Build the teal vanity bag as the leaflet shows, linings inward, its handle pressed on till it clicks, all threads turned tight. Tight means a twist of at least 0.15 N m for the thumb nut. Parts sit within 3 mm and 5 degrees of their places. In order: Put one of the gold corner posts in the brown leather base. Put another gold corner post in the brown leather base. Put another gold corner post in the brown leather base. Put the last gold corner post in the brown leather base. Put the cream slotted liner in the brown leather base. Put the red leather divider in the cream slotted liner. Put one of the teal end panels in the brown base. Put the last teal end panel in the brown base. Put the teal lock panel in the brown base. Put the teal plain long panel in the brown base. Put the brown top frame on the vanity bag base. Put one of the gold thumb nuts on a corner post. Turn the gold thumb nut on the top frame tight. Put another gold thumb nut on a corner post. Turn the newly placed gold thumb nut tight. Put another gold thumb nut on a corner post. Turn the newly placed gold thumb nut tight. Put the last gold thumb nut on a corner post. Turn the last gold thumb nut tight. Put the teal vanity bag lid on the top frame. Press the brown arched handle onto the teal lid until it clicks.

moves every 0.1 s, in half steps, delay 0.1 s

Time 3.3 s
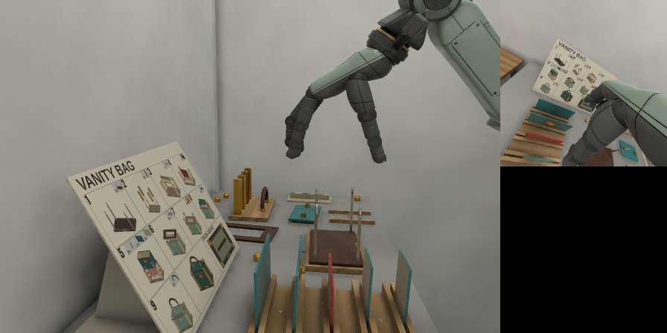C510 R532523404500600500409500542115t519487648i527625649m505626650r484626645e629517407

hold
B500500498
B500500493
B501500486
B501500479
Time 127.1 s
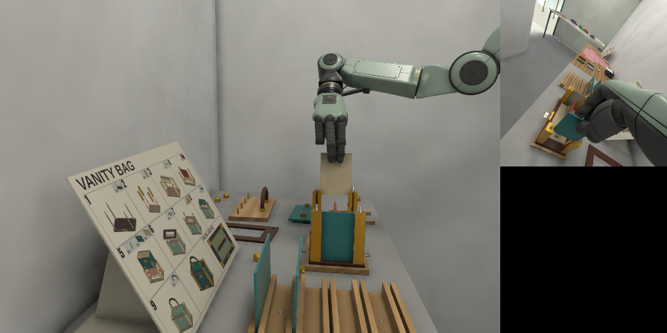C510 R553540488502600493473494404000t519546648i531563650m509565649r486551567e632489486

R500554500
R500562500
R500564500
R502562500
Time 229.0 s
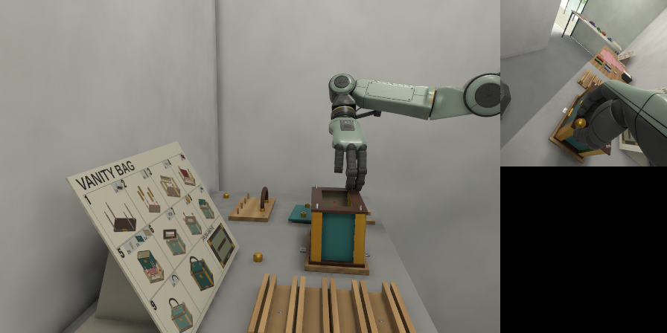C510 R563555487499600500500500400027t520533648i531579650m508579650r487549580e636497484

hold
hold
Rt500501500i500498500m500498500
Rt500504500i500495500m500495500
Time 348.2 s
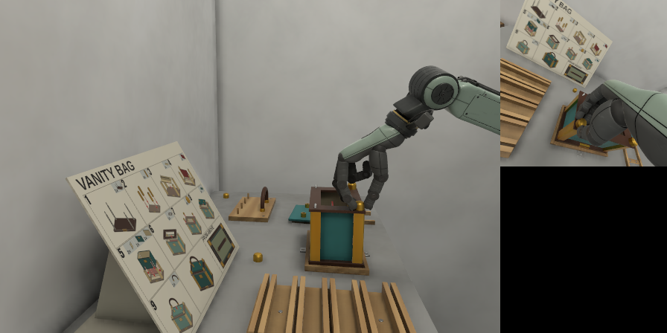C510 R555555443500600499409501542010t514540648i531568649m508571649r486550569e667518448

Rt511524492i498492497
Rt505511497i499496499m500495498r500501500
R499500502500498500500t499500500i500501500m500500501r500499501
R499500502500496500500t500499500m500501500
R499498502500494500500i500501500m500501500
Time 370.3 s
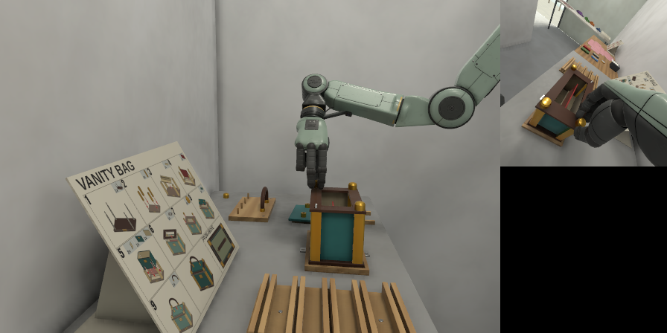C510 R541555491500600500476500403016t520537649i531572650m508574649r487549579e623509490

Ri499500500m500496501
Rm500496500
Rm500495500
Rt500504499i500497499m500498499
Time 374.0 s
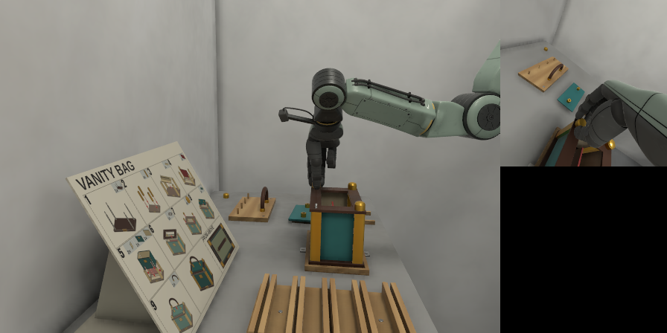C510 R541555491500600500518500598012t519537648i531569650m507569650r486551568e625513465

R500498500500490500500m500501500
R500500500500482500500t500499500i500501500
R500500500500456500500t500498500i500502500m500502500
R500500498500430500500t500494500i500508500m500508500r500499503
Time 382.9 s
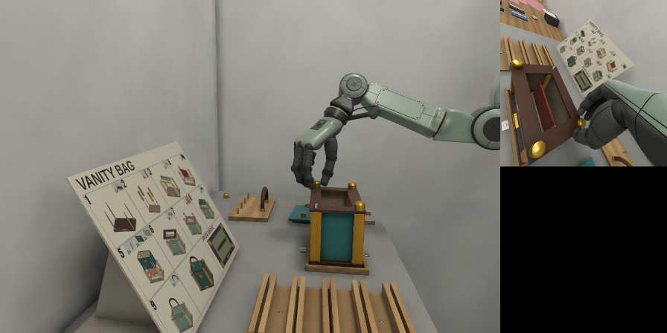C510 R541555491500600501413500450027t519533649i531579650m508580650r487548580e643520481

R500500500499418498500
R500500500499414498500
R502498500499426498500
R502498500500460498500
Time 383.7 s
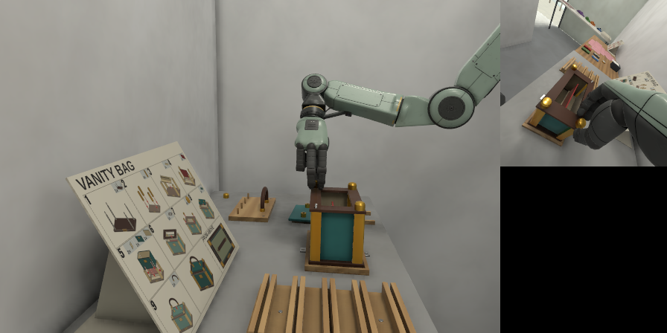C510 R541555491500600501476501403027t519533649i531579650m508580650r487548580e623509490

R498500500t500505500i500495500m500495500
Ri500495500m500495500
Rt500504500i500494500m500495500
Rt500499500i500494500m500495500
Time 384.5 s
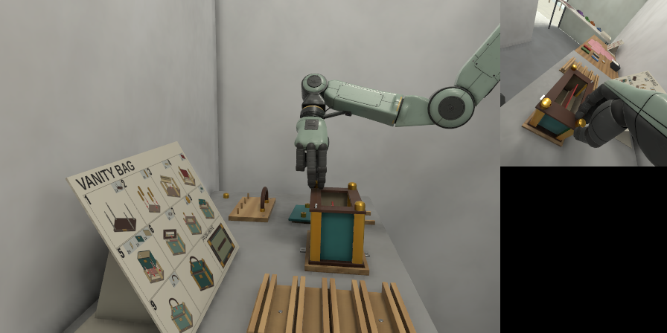C510 R541555491500600501476501403016t519535649i531570651m508571650r487548580e622509490

Rt502519495i499492497m499493497r500500496
R500500500500514500500t501517495m499493497
R498500500500548500500i499491497m500493497r500500497
R500498500500576500500r500500497
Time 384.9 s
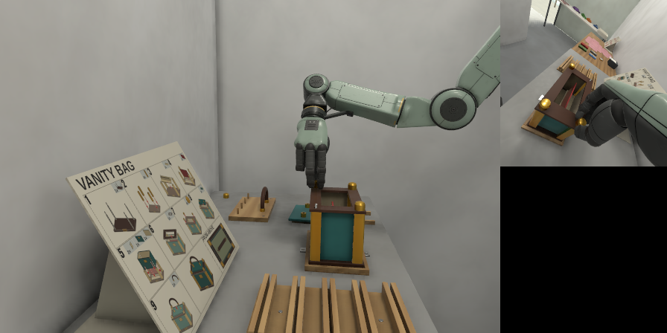C510 R541555491501600501460501408011t519539648i531569650m508570649r487548575e627512489

R500498500500584502500r500500497
R500500500500582502500r500501497
R500498500500578502500r500501497
R500498500502572500500
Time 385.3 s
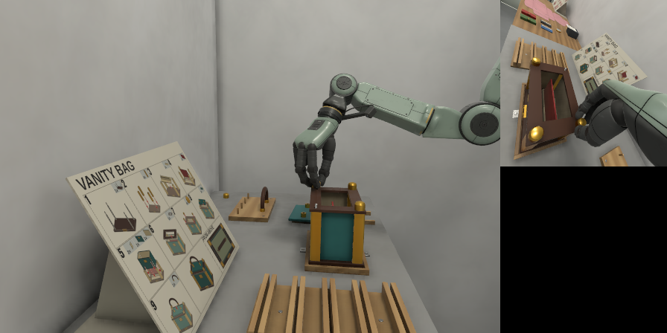C510 R541555491501600500414500450011t519539648i532569650m508570649r487549571e642520481

R500498500502570500500r500501497
R500498500500568500500
R500498500500566500500
R500498500502564500500r500502499
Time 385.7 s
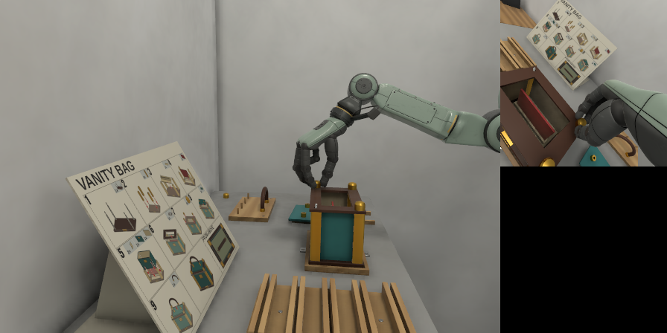C510 R541555491501600499400501494011t519539648i532569650m508570649r487550569e649522477

R500498500502564500500
R500498500500564500500
R500498500500564500500
R500498500502566500500
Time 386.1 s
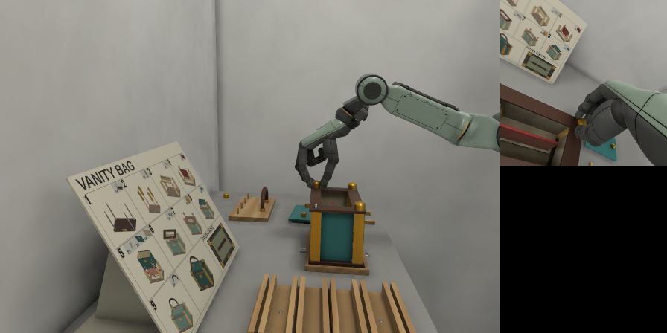C510 R541555491501600499412501548011t519539648i532569650m508570649r487552568e651523472

R500498500502568500500
R500498500500568500500
R500498502500570500500
R500498502500576498500
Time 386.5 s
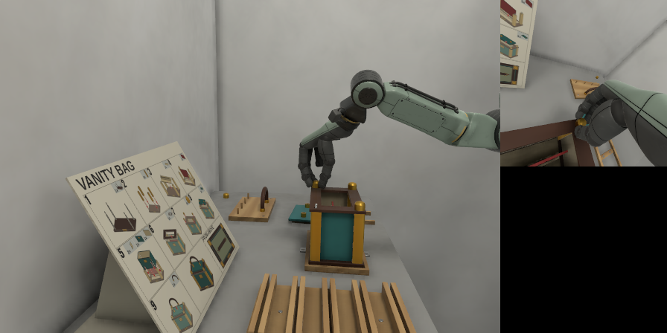C510 R541555491499600499448500586011t519539648i532569650m508570649r487552568e644521468

R500498500500580498500
R500498500500582498500
R500498500500582498500t503515495
R500498500500560500500
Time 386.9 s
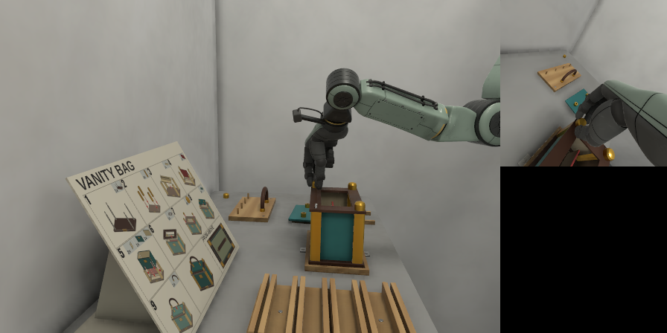C510 R541555491500600500501500600011t518539648i532569650m508570649r487552568e632517466

R500498500500526500500
R502496500499506498500
Rt503513497i498493498m500494498
R500498502t502510497i498494498m500496498
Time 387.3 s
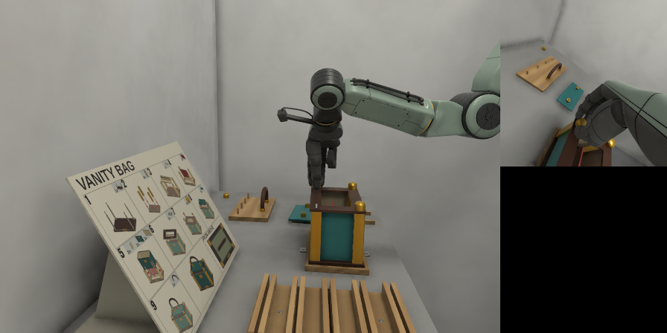C510 R541555491500600500521500598011t519539648i532569650m508570649r487552568e624512465

R500498502500498500500t501505499i499497499m500498499
R500498500500496500500t500501500i500500499m500500499
R500498500500494500500t500500499i500501500m500501500
R500498500500492500500
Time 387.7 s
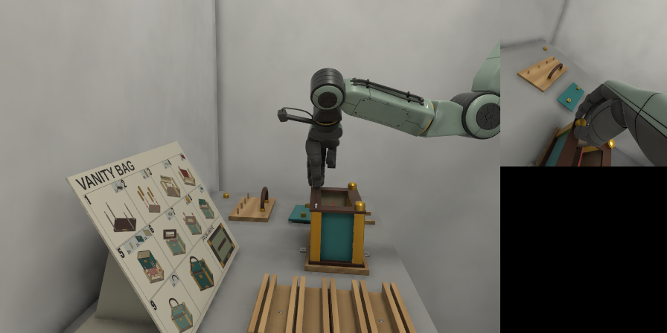C510 R541555491500600500518500598015t519537649i532570650m508572650r487552568e624513465

R502498500500492500500t500500499i500501500m500501500
R502500500500490500500t500499500
R500500500500470500500t500496500i500505499m500505499r500500501
R500500500498440500500t500494501i500508500m500507500r500498505
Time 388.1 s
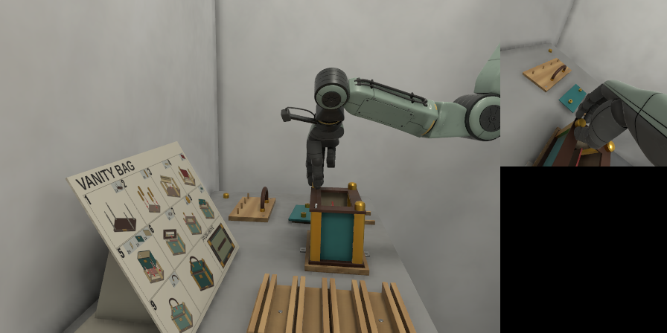C510 R541555491500600500509500600017t519536648i532571650m508573650r487552568e626513465

R502500500498424501500t500496500i499507500r500499506
R502500500500420502500t500499501i499504501r500499506
R502500500500422502500t501501500r500499506
R500502500500426502500r500498505
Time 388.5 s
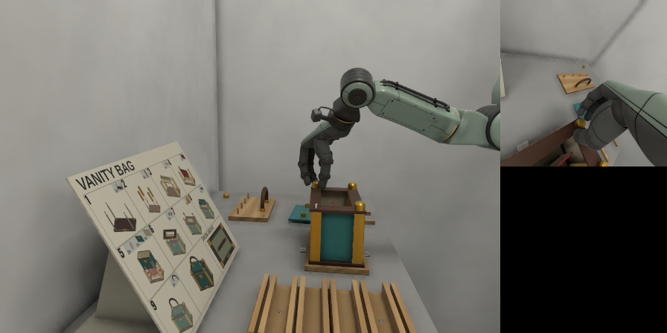C510 R541555491501600499448501585028t519532649i531579650m508579650r487550575e643521468

R500502500500430502500r500498504
R500500500500432502500
R502500500500434502500
R502500500500434500500
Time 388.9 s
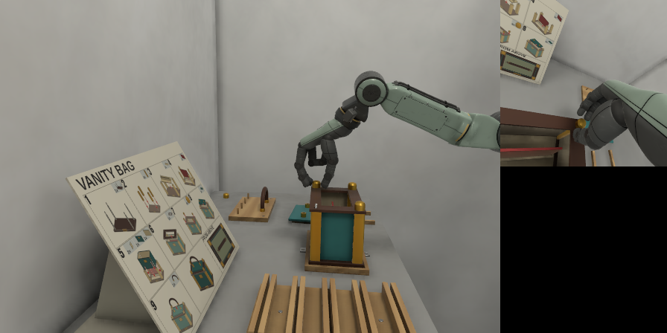C510 R541555491500600500412500547027t520533648i531579650m508580650r487548579e651523471

R500500500500436500500
R498500501498436501500
R500500502498436501500
R500500500498436500500
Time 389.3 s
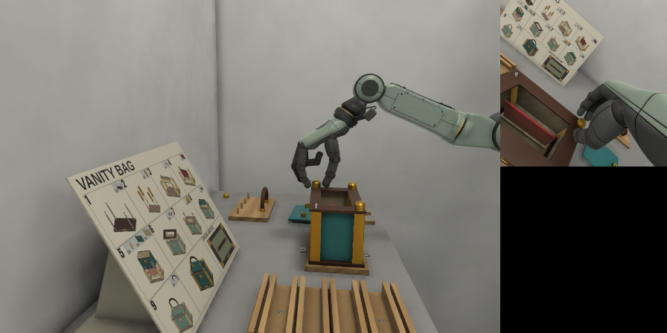C510 R541555491500600500400500505027t520533648i531579650m508580650r487548579e652523474

R500500500498432500500
R500500502500430500500
R500500500500428500500
R500500500499424498500
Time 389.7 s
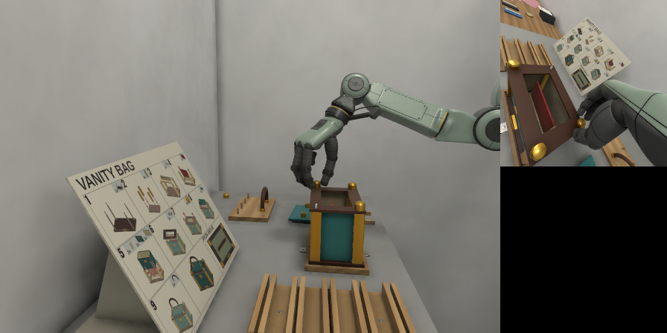C510 R541555491500600501411500454027t520533648i531579650m508580650r487548579e645521480

R500500502499420498500
R500500502498418500500
R500500500499414498500
R500498500500432498500
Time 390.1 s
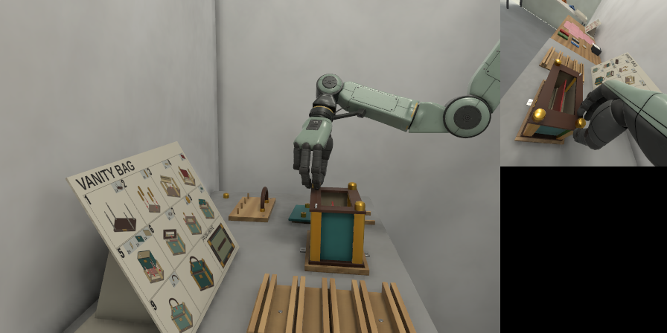C510 R541555491500600500462500407027t520533648i531579650m508580650r487548579e627512489

R500498500500468498500
hold
hold
hold
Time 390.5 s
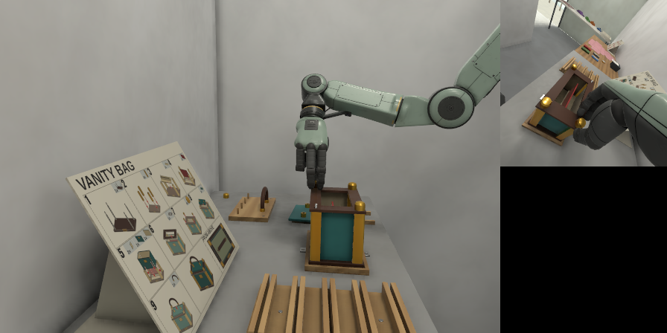C510 R541555491500600501476501403027t520533648i531579650m508580650r487548579e622509490

Rt500503500i500496500m500497500
Rt500504500i500494500m500495500
Rt500504500i500494500
Rt500504500i500494500m500495500
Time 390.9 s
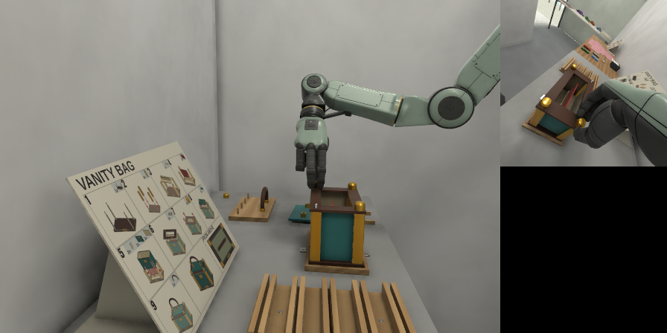C510 R541555491500600501476501403019t520536649i531574650m508575650r487548579e622509490

Rt500504500i500494500m500495500
Rt500499500i500496500m500495500
Rt500501500m500499500
R500500500t500507498i499495498m500498499r500500499
Rt501514496i499493497m499496497r500500497
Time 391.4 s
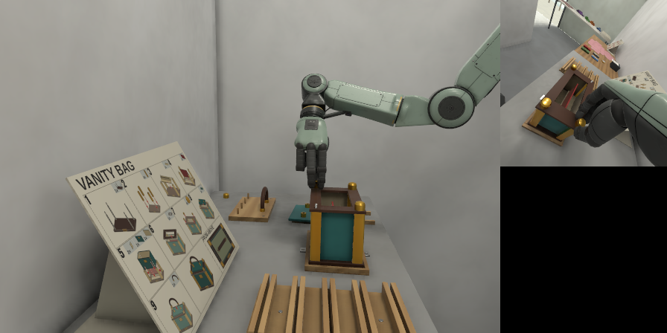C510 R541555491500600501476501403016t520536649i531571651m508572650r487548579e622509490

Rt502518495i498491497m499493497r500500496
R500500500500520500500
R498500500500556500500i498491497r500500497
R500500500500578502500r500500497
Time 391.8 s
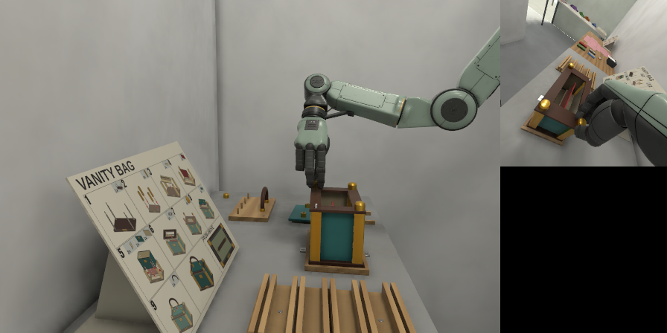C510 R541555491501600501457501410012t520539648i531570650m508570649r487548575e628512488

R500500500500584502500r500500497
R500500500500582500500r500501497
R498500500500576500500r500501497
R498500500501572502500
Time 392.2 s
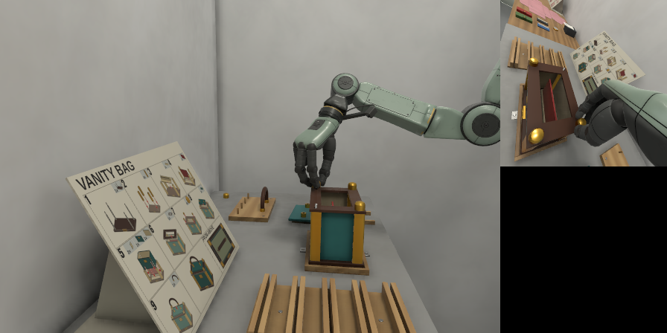C510 R541555491501600500412501452012t520539648i531569650m507570649r487549571e642520481

R500500500501570502500t501516495r500501497
R500500500500566500500
R498500500500564500500
R498500500502566500500r500502499
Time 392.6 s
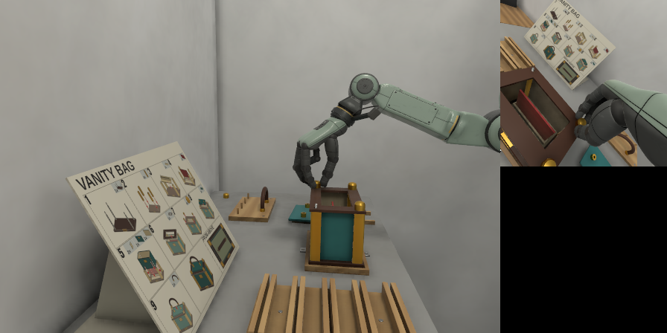C510 R541555491501600499400501502011t519539648i531569650m507570649r487550568e651523475

R500498500502566500500
R500500500500564500500
R498500501500564500500
R500498502500566500500
